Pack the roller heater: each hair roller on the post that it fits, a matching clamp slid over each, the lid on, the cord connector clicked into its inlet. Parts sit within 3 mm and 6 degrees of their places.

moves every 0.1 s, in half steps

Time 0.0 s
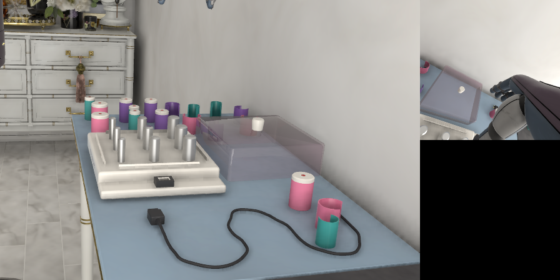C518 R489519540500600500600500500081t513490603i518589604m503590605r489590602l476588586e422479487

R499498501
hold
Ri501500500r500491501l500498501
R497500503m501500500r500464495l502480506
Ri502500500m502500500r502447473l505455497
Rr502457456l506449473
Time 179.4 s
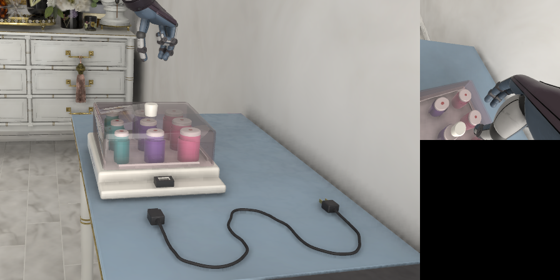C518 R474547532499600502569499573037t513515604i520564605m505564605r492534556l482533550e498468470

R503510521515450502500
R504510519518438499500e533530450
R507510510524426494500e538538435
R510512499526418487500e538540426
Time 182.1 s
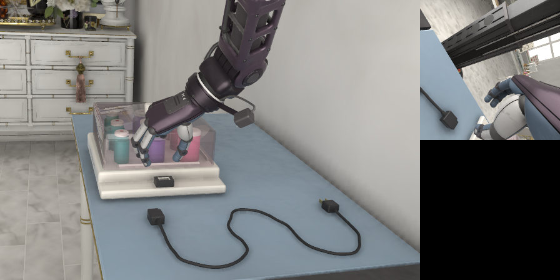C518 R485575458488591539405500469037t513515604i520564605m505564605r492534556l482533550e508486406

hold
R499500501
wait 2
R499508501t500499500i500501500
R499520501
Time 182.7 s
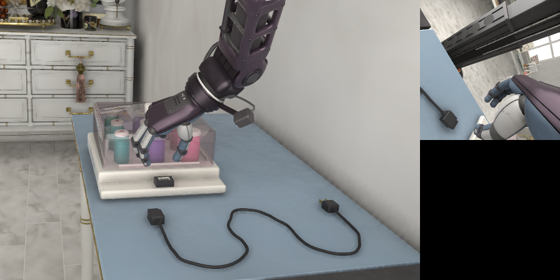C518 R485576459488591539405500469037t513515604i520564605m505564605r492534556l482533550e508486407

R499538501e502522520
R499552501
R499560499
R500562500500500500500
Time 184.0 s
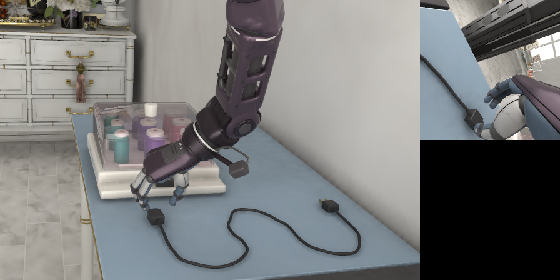C518 R485596460487591539405500469031t513517604i520561605m505561605r492534556l482533550e509499420

R492544518t500504500i500495500m500495500
R494528511t500504500i500495500m500495500
Rt500504500i500495500m500495500
R499502501t500504500i500495500m500495500
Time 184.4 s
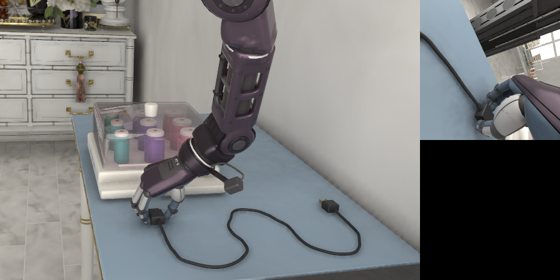C518 R484603462487591539405500469022t513521605i520556605m505555605r492534556l482533550e508504424

Rt500499500i500495500m501500500
Rt500505499i500498500m500498499
Rt501514496i499495498m500494497r500500498l500500499
R500488503t502522493i499492497m499490496l501500498
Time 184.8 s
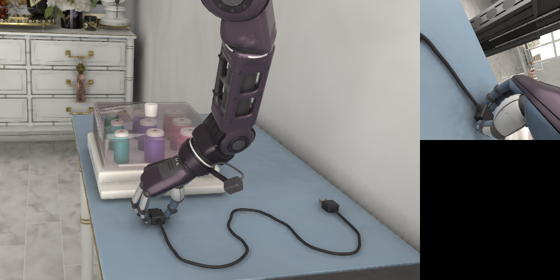C518 R484603462487591539405500469021t513521605i520554606m505555605r492534555l482533550e508504424

R500474503501504501500t502522493i499490497r500500497
R498464504504518507500i499489497m499489496l501500498
R498464507506536516500r500500498l500500498
R498470513509556524500r500500498l500500498
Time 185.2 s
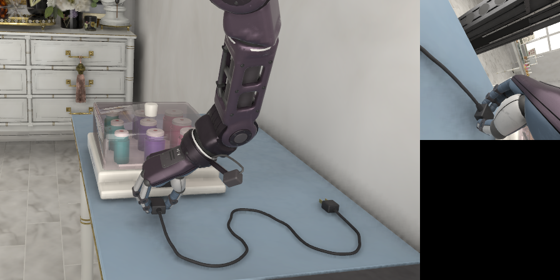C518 R484597463487590542402496479019t513523604i520554605m505554605r492533552l483533547e508501420

R498476518511568533500r500500498l500500498
R498482524513576537500
R499486525513576540500r500500498l500501498
R500488524511576544500
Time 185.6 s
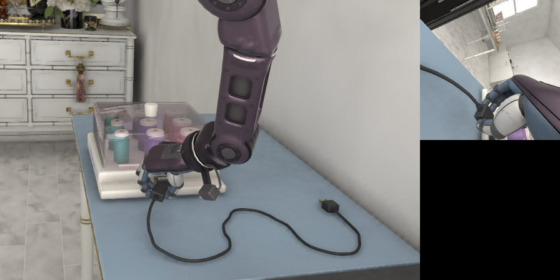C518 R484593468490584553406474523019t513522604i520554605m505554605r492533550l482533545e506503412

R500490524511572547500
R500490524511570550500r500501498l500501499
R500492524511568553500
R499494523510564558500
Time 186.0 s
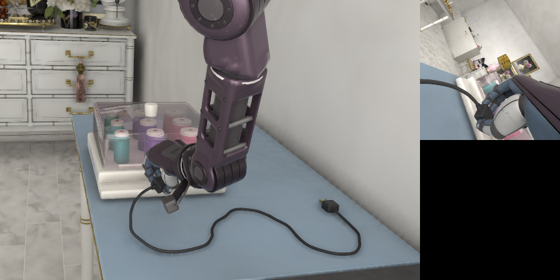C518 R484591472490578562433449554019t513522604i520554605m505554605r492534548l482535544e503509408

R499494523510562561500
R499494523510558564500
R499494523510556567500m500490496r499501499e481540504
R499494523513554570500e480540508
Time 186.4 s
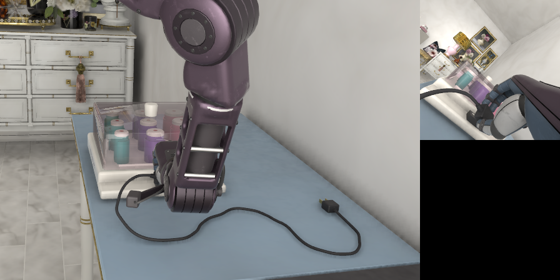C518 R485590477486568572490427567019t513522604i520554605m505554605r492535548l482535543e500516407

R500494524511550571500
R500494524510548573500
R499496525508544574500
R499496525507542575500
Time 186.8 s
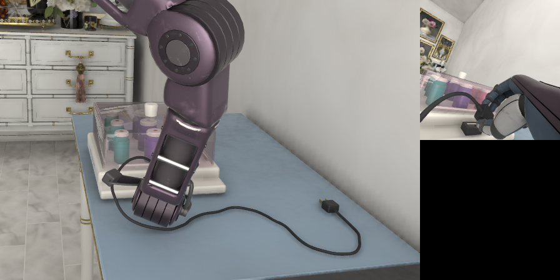C518 R485589481481557580539429559019t513522604i520554605m505554605r491535547l482535543e496522408

R500496527504540575500
R499494528501538578500
R500494530496536578500
R500496530492530570500
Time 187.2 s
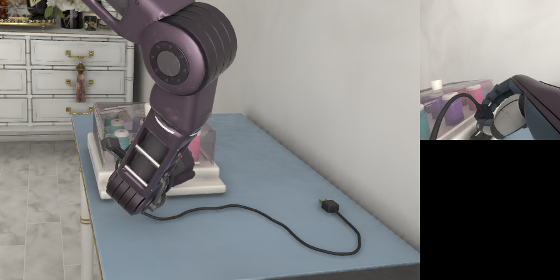C518 R485587487477543587585465539019t513522604i520554605m505554605r491535547l482535543e495524408

R499498528489524562500
R499504523491518546500e510492510
R499510514492512532500
R500510508
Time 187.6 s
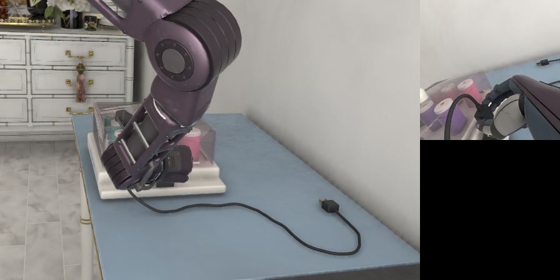C518 R485588491475540588596495529019t513522604i520554605m505554605r491535547l482535543e496523409

R498504504497502506500
hold
hold
hold
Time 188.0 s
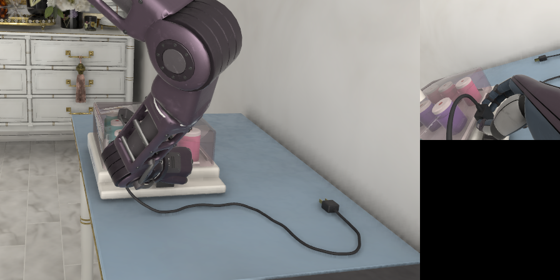C518 R485588491475541588596500528019t513522604i520554605m505554605r491535547l482535543e496523409

R500506500t503524491i498488495m500488495r500501500
R501514501499502499500t503525491
R501518501
R499518501
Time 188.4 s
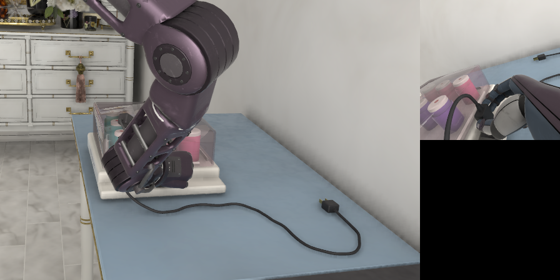C518 R486591491476541588596500527019t513522604i520553605m506554605r491536547l482535543e495524410

R499518501500500497500
R496520501500500494500
hold
hold
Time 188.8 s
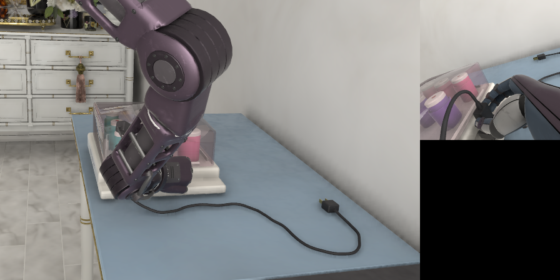C518 R486593491477541588596497527019t516523604i520554605m506553605r491536547l482535543e494527411

R499508501
hold
hold
R496514501500500494500t498526490i497486495
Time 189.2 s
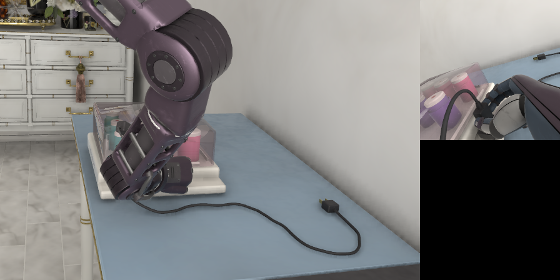C518 R486593491477541588596497527019t517523604i520554605m506553605r491536547l482535543e494527411

R494520503502500490500
R494524503502500490500t497526490
R494524503499500493500t498525490i498486496m498488495
R497520503499500496500
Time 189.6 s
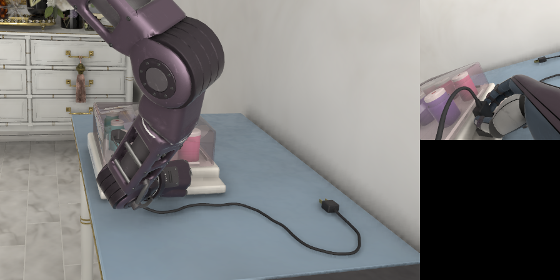C518 R485595491480540589596490526018t519524604i519556605m506553605r491536547l482535543e492529412

hold
R500510503497500506500
R500500503494500511500
R500494503492500512500
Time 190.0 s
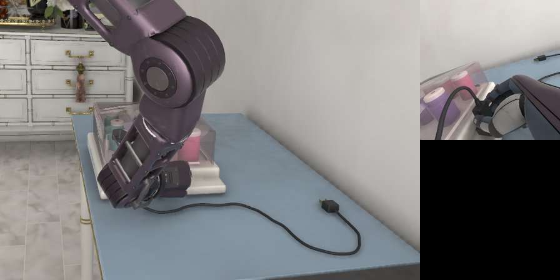C518 R485595491478541589596494527018t519524604i519555605m505554605r491536547l482535543e492529412

R500490503494500511500
hold
Rt499522492i499488496m500489495
Rt501524491i499487496m500488494
Rt502526490m500487494
hold
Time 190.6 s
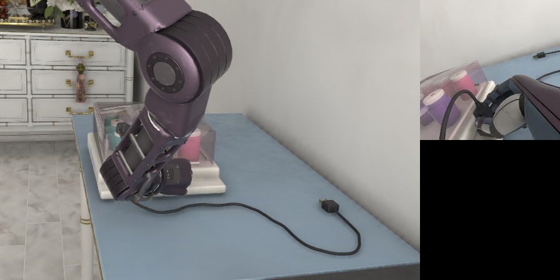C518 R485594491476542588596498527018t517523604i519555605m504554605r491536547l482535543e494527411

hold
hold
R499498501
R499500501t503527489
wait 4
Rt502514496i500493498m500493497
R499500501t499500500i500499500m500499500
Rt500498500i500502500m500502500
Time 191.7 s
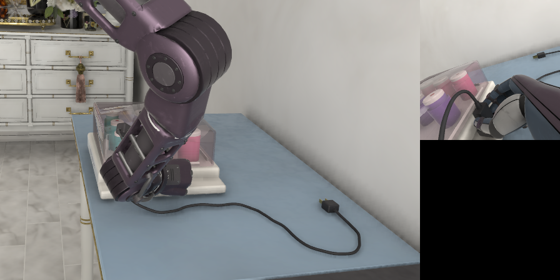C518 R486594491476541588596498527021t517522605i519555606m504554606r491536547l482535543e493527411

Rt500496500i499504500m500504500
R499498496t499491500i500511500m500511500r500500501l500500501
R502494490t497488500i500512500m501513500r500499504l500499503
R507482472t497492500i501508500m501509500r500499503
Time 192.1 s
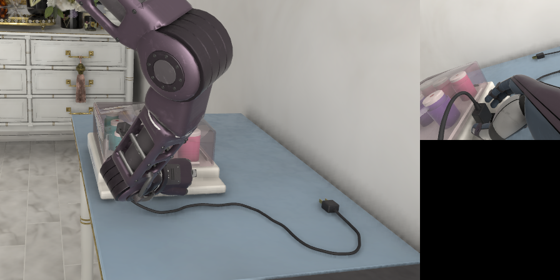C518 R486593490476541588596498527042t516512605i519566606m504566606r491535550l482534545e494527410

R512470454t497497500r500499505l501498504
R515448434t498500500r500499504
R518432426r500499504l501499503
R517426433r500500502
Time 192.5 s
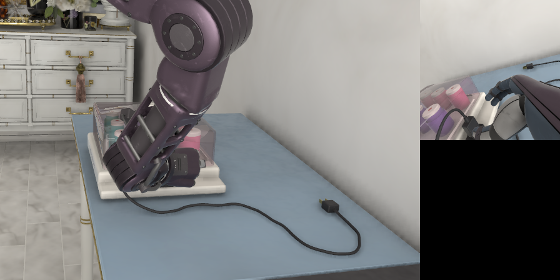C518 R489583478477542588596498527045t513511605i520568606m505568606r491534554l482532549e498516403

R512436448
R505458470r500500501l500500501
hold
hold
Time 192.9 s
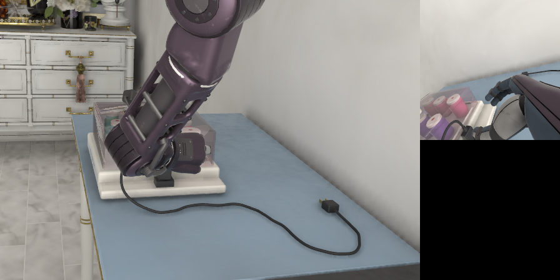C518 R491576472476542588596498527045t513511605i520568606m505568606r491534556l482532550e501507399

hold
hold
hold
hold
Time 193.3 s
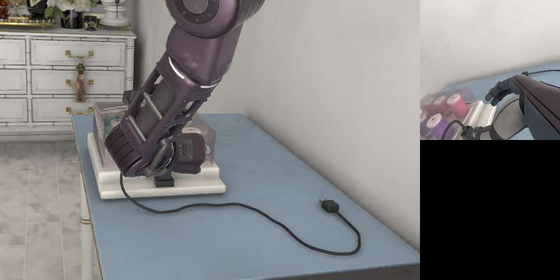C518 R491576473476541588596498527045t513511605i520568606m505568606r491534556l482532550e501507399

hold
hold
hold
hold
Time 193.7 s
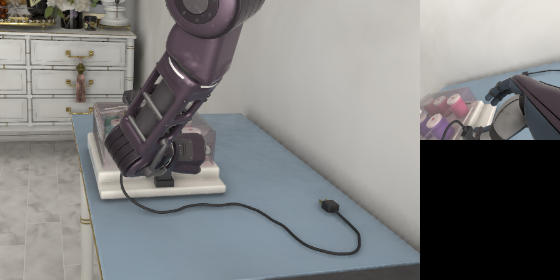C518 R491576473476541588596498527045t513511605i520568606m505568606r491534556l482532550e501507399

done
